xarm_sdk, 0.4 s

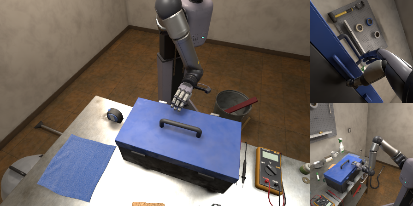R 489 -299 165, 47 -65 -59, 45 -39 80, 69, tips 13 -2 104, 18 80 106, 3 79 105, -10 80 102. Camera 858 -530 693, -62 22 -75, 37 93 -3
arm.set_servo_cartesian([489.1, -299.0, 164.6, 126.5, 6.2, 40.6])
arm.set_gripper_position(725)
arm.move_thumb(12.5, -1.8, 104.2)
arm.move_index(17.7, 79.6, 105.6)
arm.move_middle(3.4, 79.5, 105.2)
arm.move_ring(-10.4, 80.3, 102.2)

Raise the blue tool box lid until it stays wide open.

arm.set_servo_cartesian([507.3, -315.7, 236.2, 139.4, 7.7, 41.8])
arm.set_gripper_position(713)
arm.move_thumb(12.7, -1.4, 104.9)
arm.move_middle(3.3, 79.7, 105.3)
arm.move_ring(-10.5, 79.7, 102.2)
